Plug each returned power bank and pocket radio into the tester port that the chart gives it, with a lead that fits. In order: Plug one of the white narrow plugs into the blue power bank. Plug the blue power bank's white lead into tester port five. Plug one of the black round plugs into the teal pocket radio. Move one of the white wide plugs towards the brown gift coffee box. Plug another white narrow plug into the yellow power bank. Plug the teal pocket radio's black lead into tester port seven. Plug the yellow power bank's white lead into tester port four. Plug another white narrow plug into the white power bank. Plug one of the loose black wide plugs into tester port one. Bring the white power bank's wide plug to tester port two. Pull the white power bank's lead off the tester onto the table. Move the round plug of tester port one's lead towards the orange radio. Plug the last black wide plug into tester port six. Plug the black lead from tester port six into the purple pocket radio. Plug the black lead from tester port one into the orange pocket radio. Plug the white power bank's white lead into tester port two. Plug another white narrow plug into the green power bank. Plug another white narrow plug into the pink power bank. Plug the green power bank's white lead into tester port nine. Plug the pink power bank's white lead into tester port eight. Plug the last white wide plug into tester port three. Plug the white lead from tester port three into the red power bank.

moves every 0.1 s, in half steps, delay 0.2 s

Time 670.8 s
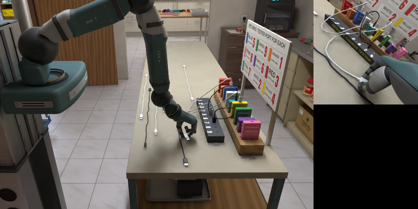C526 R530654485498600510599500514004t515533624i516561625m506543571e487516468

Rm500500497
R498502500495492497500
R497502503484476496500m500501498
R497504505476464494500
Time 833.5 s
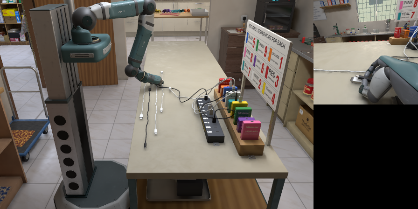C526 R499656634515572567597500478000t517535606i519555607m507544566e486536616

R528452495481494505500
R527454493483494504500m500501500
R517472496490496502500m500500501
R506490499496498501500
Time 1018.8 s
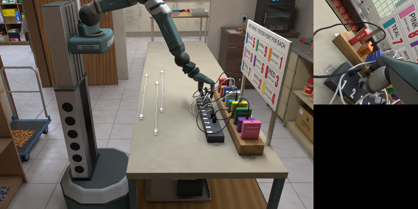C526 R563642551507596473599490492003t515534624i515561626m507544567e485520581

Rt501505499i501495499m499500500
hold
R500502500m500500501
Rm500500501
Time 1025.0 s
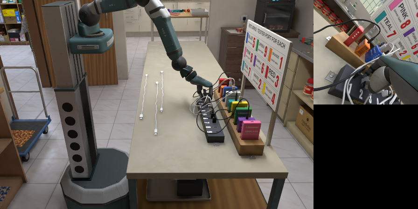C526 R562646552514598484595482474000t507539622i516561626m506545562e486523581

R496516501t512530486
R496512499t511521491i505474488m500500502
R496508499t509502499i501492496m500499507
R496504499502502501500t508488502i500505500m500500507
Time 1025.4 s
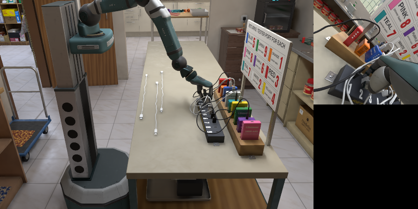C526 R562646552514598484595483474000t507539622i515561626m506545563e486523580

Rt508486502i500507500m500499510
Rt505486502m500500508
Rt504487502i500504500m500500508
R500504500t503488502i500501500
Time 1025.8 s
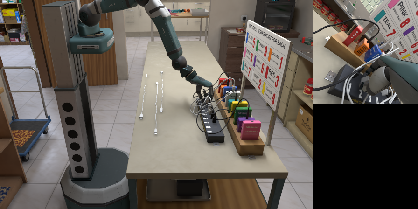C526 R562645551513598485595483473010t515530623i515568625m507543572e486522580

R500492508500498500500t502489502i500499500m499501504
R501478514t501490501
R500460516500498500500t499498500
R497444521500496502500t498505500m500500499
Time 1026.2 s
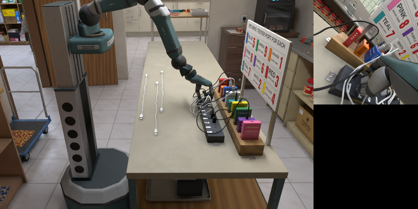C526 R562643553514598485595483474022t517519625i516569626m506544577e485520581

R490426527m500500498
R487412530502496500500t499505500
R482404533504500499500m500500498
R477400539508502498500
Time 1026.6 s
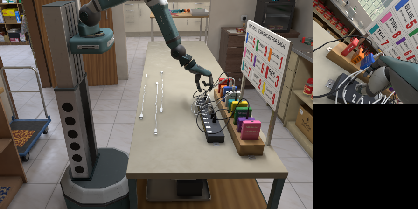C526 R560628558514598485596483476017t516524625i516568625m506544576e480506585

R467408548512506497500
R454422557516510496500
R443452568519510495500
R434484580519508495500
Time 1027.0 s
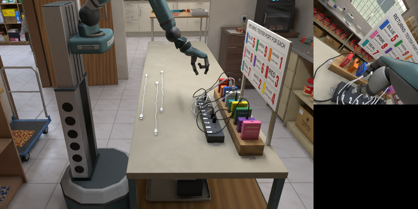C526 R553608568516598493594482471016t515525625i516568625m506544574e469488592

R429508586517506496500
R430518590517504496500
R430522590517502496500
R430524590518500498500
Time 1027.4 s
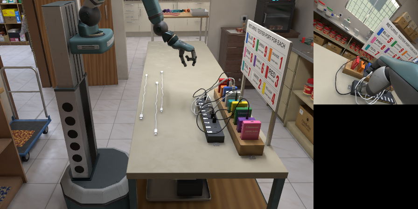C526 R538608586520598505592483465016t515525625i516568625m506544574e463482599

R432528589518500498500
R432530589518498498500
R431534587518496500500
R435538586518496500500
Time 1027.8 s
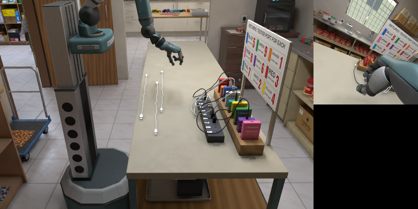C526 R523613605523596517592485463016t515525625i516568625m506544574e465482606

R444544590520494499500
R453550594521492501500
R458552595519490501500
R453552594519490501500
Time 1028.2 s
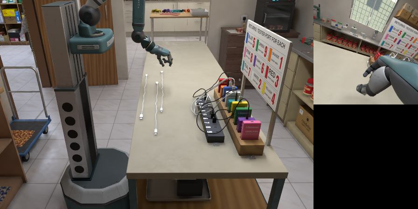C526 R510622624522592531593490465016t515525625i516568625m506544574e473490615

R447550592519488501500
R439548587517486504500
R432548581516486504500
R428544574514484505500
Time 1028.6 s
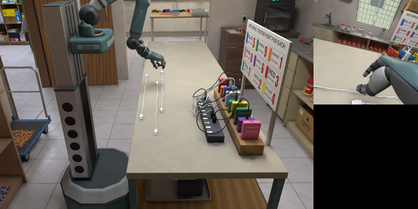C526 R499633644517588545596495472016t515525625i516568625m506544574e482504630

R431538561511484503500
R438530548507484502500
R451524537504484501500
R464518530502488501500
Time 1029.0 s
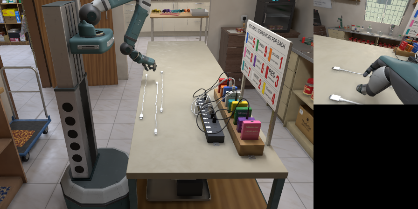C526 R484641657510584553599500483016t515525625i516568625m506544574e483518646

R480512519500492502500
hold
hold
hold
